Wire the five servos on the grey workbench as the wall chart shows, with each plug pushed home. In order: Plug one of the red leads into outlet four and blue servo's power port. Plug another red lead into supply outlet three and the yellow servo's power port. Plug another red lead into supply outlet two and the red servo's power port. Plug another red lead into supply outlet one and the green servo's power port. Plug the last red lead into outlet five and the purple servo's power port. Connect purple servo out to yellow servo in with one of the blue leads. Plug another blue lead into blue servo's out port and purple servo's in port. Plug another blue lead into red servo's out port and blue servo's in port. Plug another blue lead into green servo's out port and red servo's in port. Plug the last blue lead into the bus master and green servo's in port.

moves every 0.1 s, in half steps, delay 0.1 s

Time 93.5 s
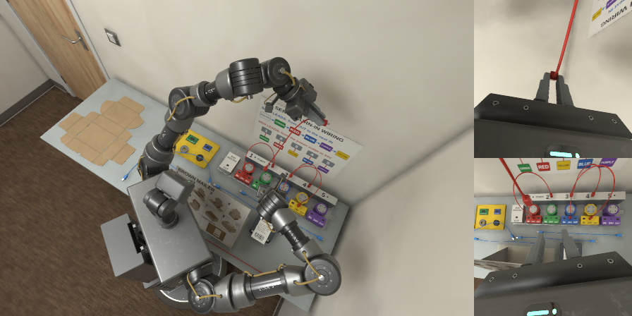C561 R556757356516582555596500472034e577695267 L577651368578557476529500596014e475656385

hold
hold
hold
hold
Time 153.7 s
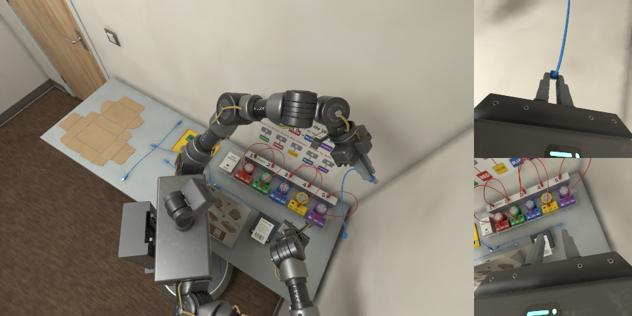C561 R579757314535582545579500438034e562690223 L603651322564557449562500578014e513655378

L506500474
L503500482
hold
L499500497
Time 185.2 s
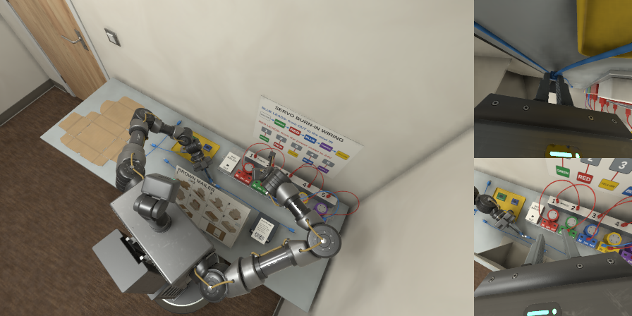C561 R547764381496582557600500507034e583700290 L486841401547558434582500558014e399766446

L523368496504476506500
L530358494504470506500
L537358493504464506500
L544360491504460506500
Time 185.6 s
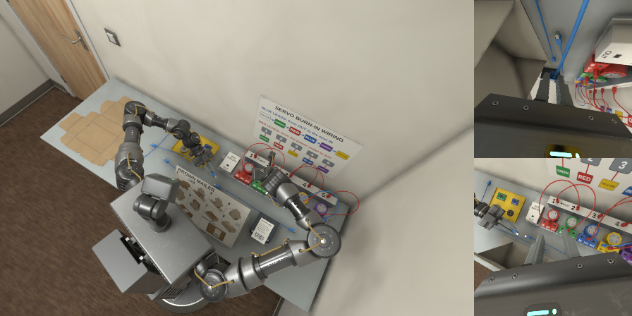C561 R547764381496582557600500507034e583700290 L491815400556562445569501572014e393754448

L557362490505456504500e525434512
L570366486503454503500e559428514
Re500500500 L578370481504452501500e587418512
R500500496 L583372479502452501500e611408507
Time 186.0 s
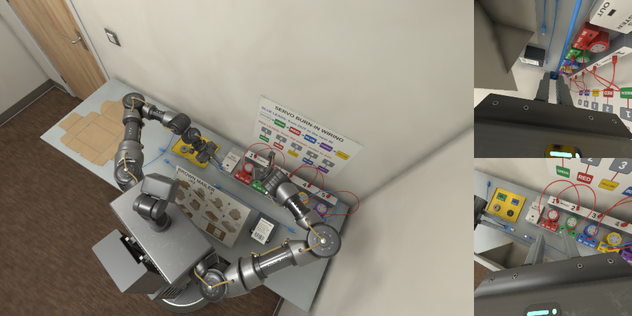C561 R547764381496582557600500507034e583699290 L504789398568565466544500590014e402741450

R492496486 L590380479503452499500e631392495
R481488471500498500500 L597386476501452498500e646376477
R464478443500494500500 L605396472500452496500e655370455
R448468420500492500500 L610400470500454494500
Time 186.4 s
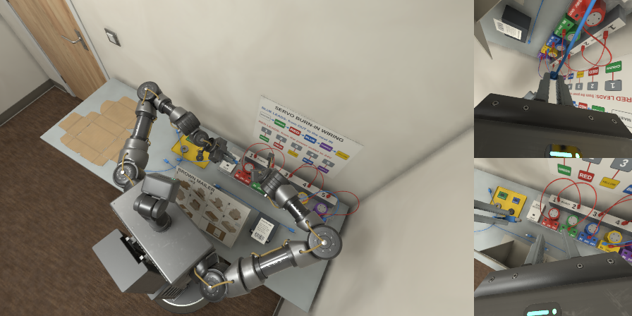C561 R542761374494582557600500510034e583697287 L525765393577564492511500599014e428719447

R436462406500490500500 L611404468501454492500
R435464408500490500500 L606406470501456492500
R442472434500488500500 L584414481500458489500
R458484469500486500500 L550428498499466491500
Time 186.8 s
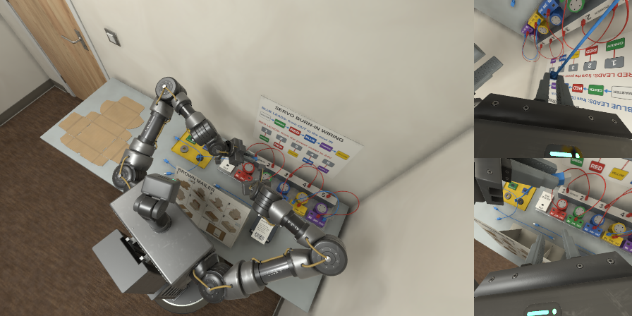C561 R532755360492582557599500515034e582691278 L542749388579560511487499599014e452697430

R478498513497486501500e498500510 L488450525500478494500
R495510545497486501500e502514529 L433470551499488497500
R506514556 L397482565
R508512546500494500500 L391484565e381496548
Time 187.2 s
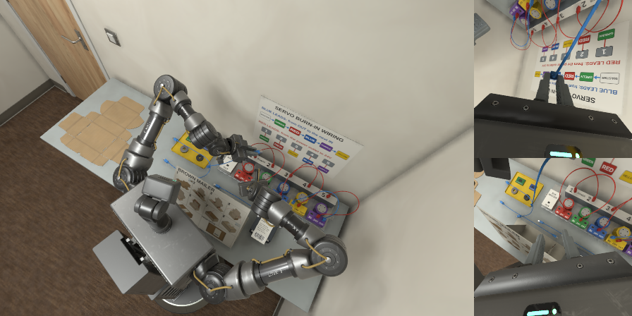C561 R531756365486582556597500523034e582692282 L534741395580557520476500597014e444690430

R508506524 L415478547
L450468524
L480460507
L495452502
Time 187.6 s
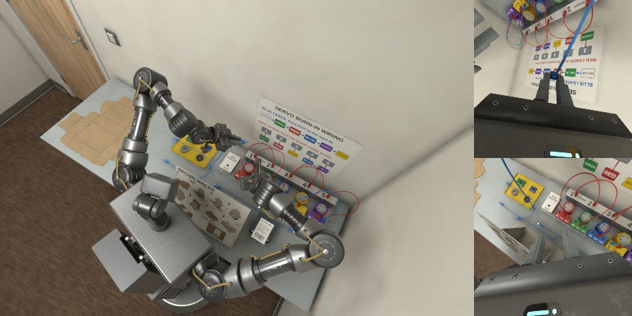C561 R531757368486582556597500524034e582694284 L522735402580557520476500597014e429689434

L499440502
L499422502e475462477
L498398499e461442461
L499378497e460436454
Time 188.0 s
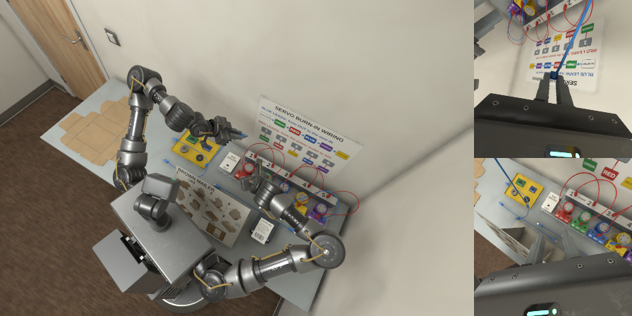C561 R532757368486582556597500524034e582694284 L522718402579558520476500597014e423682430

L500366496e466442455
L501362498e479448455
L502362501e478442442
L502360501501498498500e479438434
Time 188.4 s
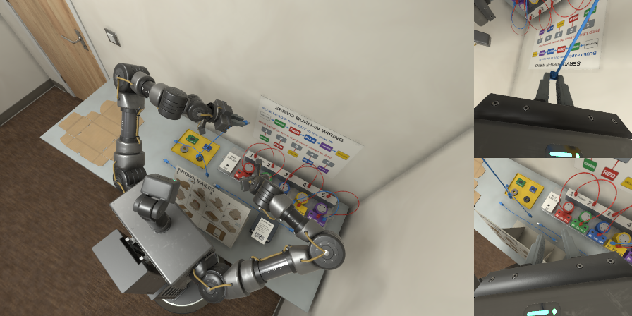C561 R532757368486582556597500524034e582694284 L522695402579558519476500597014e418671421

L500360500e488442431
L500360496e502446430
L504362495e513446421
L511370494
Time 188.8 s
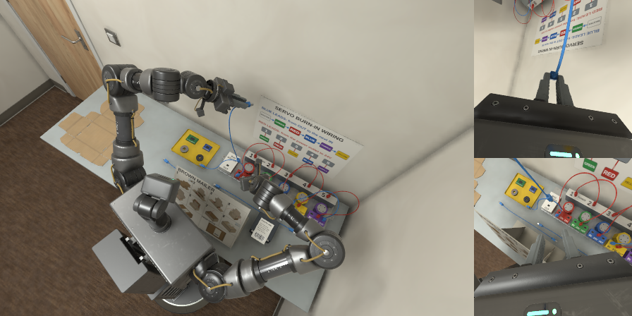C561 R531757368486582556597500524034e582694284 L522669402579557520476500597014e417660407

L519388490
L528416483e538464414
L533452481e533476431
L533478481e529486453
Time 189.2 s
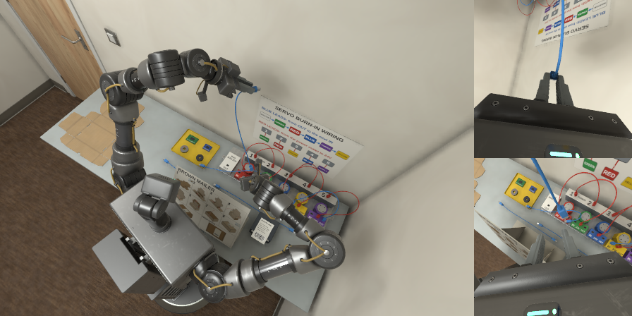C561 R532757368486582556597500524034e582694284 L526651399579558520476500597014e425652391

L533494481e528494472
L533498483
L535500481
L536500480
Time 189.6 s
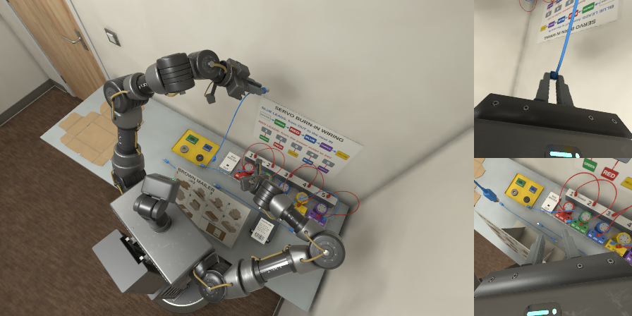C561 R531757368486582556597500524034e582694284 L533651395579557520475500597014e430652386

L535500477
L535500477
L531500480
L530500484
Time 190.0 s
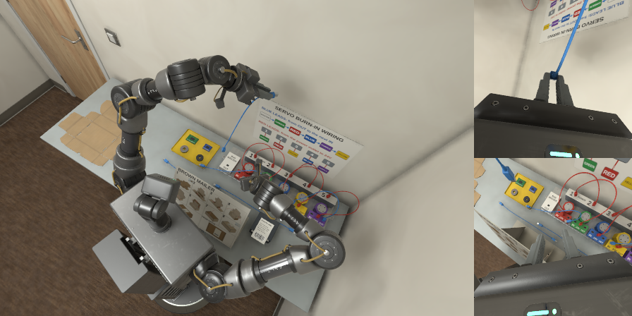C561 R532757368486582556597500524034e582694284 L540651391579557520475500597014e437652381

L522500487
L517500489
hold
hold
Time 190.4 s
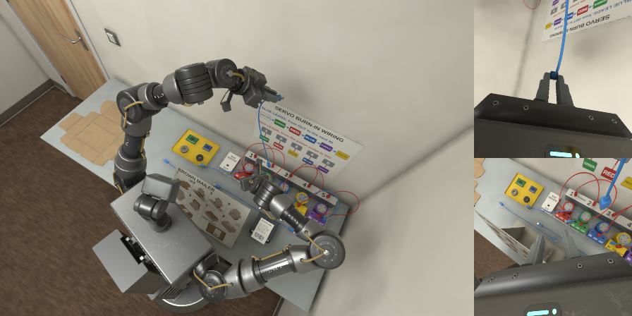C561 R532757368486582556597500524034e582694284 L543651389580557520475500597014e440652378

hold
hold
hold
hold
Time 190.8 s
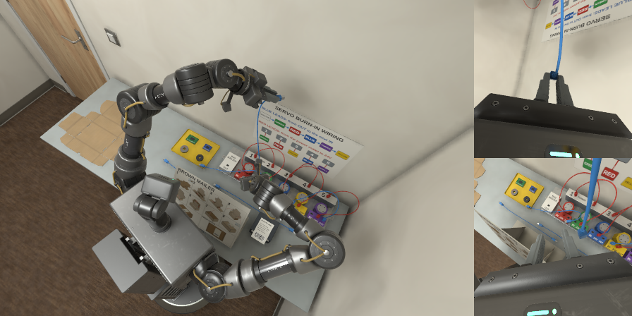C561 R532757368486582556597500524034e582694284 L543651389580557520475500597014e440652378

hold
hold
hold
hold
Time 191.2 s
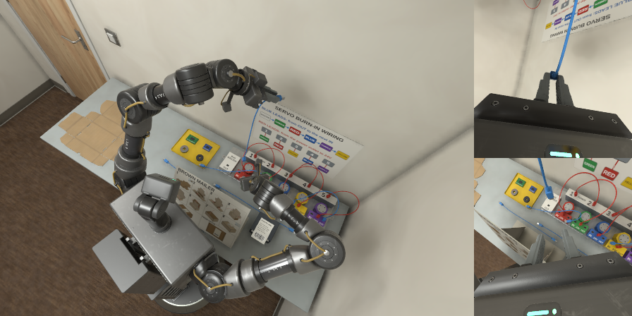C561 R532757368486582556597500524034e582694284 L543651389580557520475500597014e440652378

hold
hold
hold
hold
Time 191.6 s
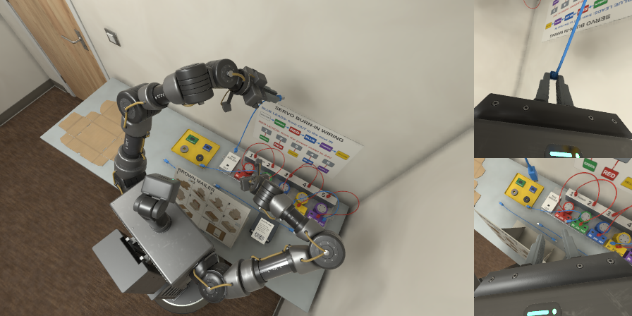C561 R532757368486582556597500524034e582694284 L543651389580557520475500597014e440652378

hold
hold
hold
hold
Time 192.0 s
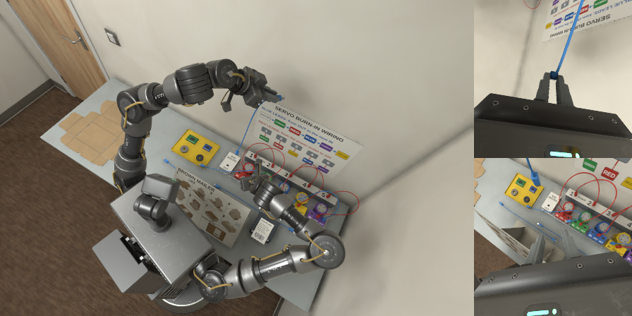C561 R532757368486582556597500524034e582694284 L543651389580557520475500597014e440652378

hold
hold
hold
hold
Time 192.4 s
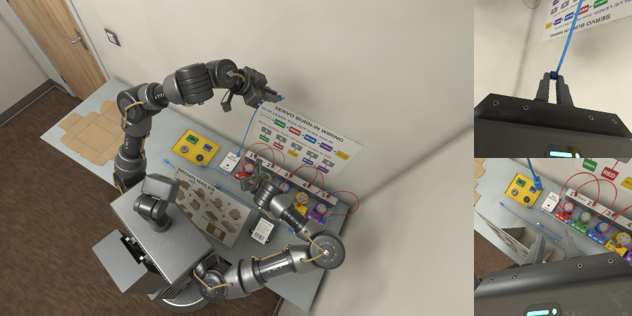C561 R532757368486582556597500524034e582694284 L543651389580557520475500597014e440652378

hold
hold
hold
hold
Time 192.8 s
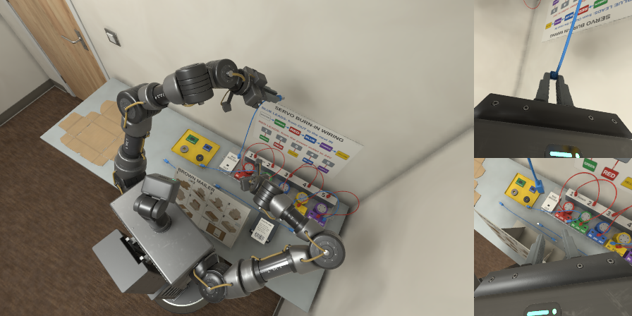C561 R532757368486582556597500524034e582694284 L543651389580557520475500597014e440652378

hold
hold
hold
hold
